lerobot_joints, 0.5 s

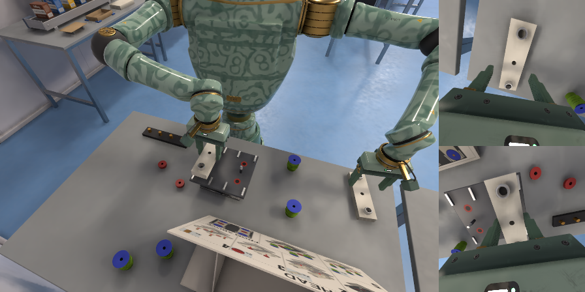R joints 97 13 -102 94 118 -95 117, 448 -16 124, 1 -2 -100, -13 -99 2, 47. L joints 105 77 -123 100 109 -76 47, 406 466 55, 0 0 -100, 4 -100 0, 76. Torso joints 351. Base. Camera 855 129 655, -63 -17 -76, -24 97 -3
{"right_j1.pos": 97.5, "right_j2.pos": 13.4, "right_j3.pos": -102.0, "right_j4.pos": 94.2, "right_j5.pos": 117.9, "right_j6.pos": -94.7, "right_j7.pos": 116.7, "right_grip.pos": 43, "left_j1.pos": 104.5, "left_j2.pos": 76.9, "left_j3.pos": -123.3, "left_j4.pos": 100.0, "left_j5.pos": 108.6, "left_j6.pos": -76.4, "left_j7.pos": 47.1, "left_grip.pos": 69, "t1.pos": 350.8, "forward.pos": 0.0, "left.pos": 0.0, "turn_left.pos": 0.0}

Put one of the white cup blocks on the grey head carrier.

{"right_j1.pos": 96.0, "right_j2.pos": 13.3, "right_j3.pos": -102.4, "right_j4.pos": 93.7, "right_j5.pos": 116.0, "right_j6.pos": -93.7, "right_j7.pos": 116.2, "right_grip.pos": 28, "left_j1.pos": 104.5, "left_j2.pos": 76.9, "left_j3.pos": -123.3, "left_j4.pos": 100.0, "left_j5.pos": 108.6, "left_j6.pos": -76.4, "left_j7.pos": 47.1, "left_grip.pos": 69, "t1.pos": 350.8, "forward.pos": 0.0, "left.pos": 0.0, "turn_left.pos": 0.0}
